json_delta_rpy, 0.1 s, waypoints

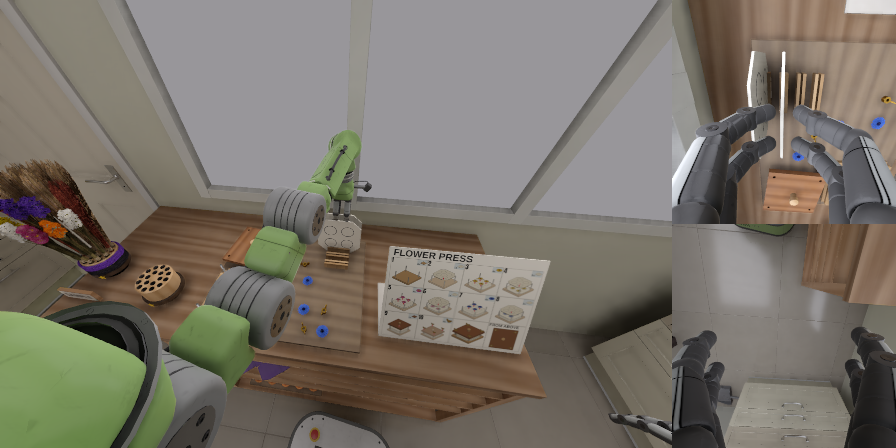R 236 -554 152, 0 0 -100, 98 22 0, 126, tips 18 -74 147, 18 74 147, -18 74 147, -18 -74 147. L 697 148 213, -4 0 -100, -99 -12 4, 16, tips 18 16 147, 18 -16 147, -18 -16 146, -18 16 147. Base. Camera 113 18 752, 69 18 -70, 25 -97 0

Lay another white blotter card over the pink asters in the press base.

{"right": {"position": {"x": 0.2, "y": 0.2, "z": 0.1}, "rotation": {"roll": 0.1, "pitch": 0.1, "yaw": 0.8}, "middle": {"middle_x": 0.0, "middle_y": -0.1, "middle_z": 0.0}, "ring": {"ring_x": 0.0, "ring_y": 0.1, "ring_z": 0.0}}, "left": {"position": {"x": -0.5, "y": 10.5, "z": -28.8}, "rotation": {"roll": 0.0, "pitch": 0.0, "yaw": 0.1}, "thumb": {"thumb_x": 0.0, "thumb_y": -0.1, "thumb_z": 0.0}, "index": {"index_x": 0.0, "index_y": 0.5, "index_z": 0.2}, "middle": {"middle_x": 0.0, "middle_y": 0.2, "middle_z": 0.6}, "ring": {"ring_x": 0.0, "ring_y": 0.2, "ring_z": 0.3}}, "base": {"forward": 0.0, "left": -0.1, "turn_left": -0.1}}
